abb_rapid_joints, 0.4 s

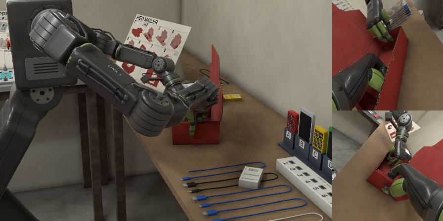R joints 48 42 -66 94 92 -50 -46, 454 -84 851, 2 16 -99, 18 97 16, 10, tips 15 34 124, 23 60 125, 6 58 125, -10 41 63, -21 39 57. L joints 49 37 -71 91 77 -41 -27, 476 55 815, 5 -13 -99, -37 92 -14, 0, tips 21 -44 80, 17 -48 124, 6 -44 75, -10 -40 66, -22 -39 59. Torso joints 457. Base. Camera -49 -1480 1471, 27 90 -35, 96 -29 -1
T_ROB_R: MoveAbsJ [48.3,42.2,-65.8,94.1,91.5,-49.7,-45.9], vmax, fine, tool0;
T_ROB_R: g_MoveTo 10.1;
T_ROB_R: Set_thumb [15.5,33.8,124.2];
T_ROB_R: Set_index [23.4,59.8,125.1];
T_ROB_R: Set_middle [6.1,58.0,124.8];
T_ROB_R: Set_ring [-9.7,40.6,63.3];
T_ROB_R: Set_little [-21.4,39.4,57.3];
T_ROB_L: MoveAbsJ [48.6,36.7,-71.4,90.5,76.7,-40.5,-27.0], vmax, fine, tool0;
T_ROB_L: g_MoveTo 0.0;
T_ROB_L: Set_thumb [21.3,-44.2,80.2];
T_ROB_L: Set_index [17.2,-47.6,124.4];
T_ROB_L: Set_middle [6.1,-43.7,74.5];
T_ROB_L: Set_ring [-10.2,-40.4,66.3];
T_ROB_L: Set_little [-21.9,-38.5,59.3];
Set_torso [456.8];
Set_base [0.0,0.0,0.0];

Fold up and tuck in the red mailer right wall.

T_ROB_R: MoveAbsJ [47.3,41.6,-65.8,92.6,91.8,-49.2,-47.6], vmax, fine, tool0;
T_ROB_R: g_MoveTo 0.0;
T_ROB_R: Set_thumb [16.3,45.4,120.8];
T_ROB_R: Set_index [23.0,55.7,123.6];
T_ROB_R: Set_middle [5.9,53.6,123.1];
T_ROB_R: Set_ring [-9.7,40.4,63.1];
T_ROB_R: Set_little [-21.0,39.9,57.5];
T_ROB_L: MoveAbsJ [48.3,36.6,-71.5,90.1,76.5,-40.2,-27.3], vmax, fine, tool0;
T_ROB_L: Set_thumb [21.5,-44.2,80.2];
T_ROB_L: Set_index [16.2,-53.2,125.9];
T_ROB_L: Set_middle [5.9,-43.1,74.2];
T_ROB_L: Set_ring [-10.2,-40.5,66.2];
T_ROB_L: Set_little [-21.8,-38.5,59.2];
Set_base [0.1,0.1,0.0];
